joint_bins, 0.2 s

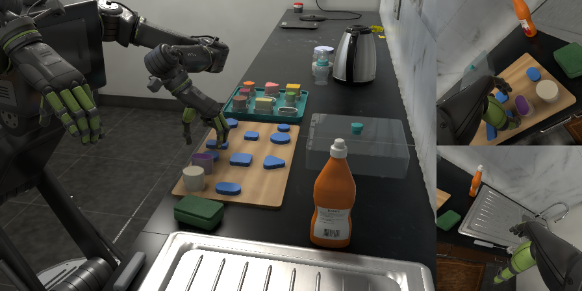R joints 76 67 -40 114 75 -99 38, 452 -332 290, 0 0 -100, 100 0 0, 96, tips 15 -12 123, 21 106 124, 4 106 125, -13 107 122, -28 104 102. L joints 68 30 -75 121 38 -108 92, 445 88 89, -1 1 -100, -96 -27 1, 60, tips 15 -9 124, 23 -85 125, 6 -85 125, -10 -40 66, -21 -39 59. Torso joints 389. Base. Camera 1033 -844 602, -46 78 -43, 87 50 -1

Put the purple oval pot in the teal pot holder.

129 127 128 128 128 127 128 255 128 128 128 128 128 128 128 128 128 128 128 128 128 128 128 131 121 122 122 128 129 134 161 128 128 128 128 128 128 128 128 128 128 128 128 128 128 128 127 128 128 128
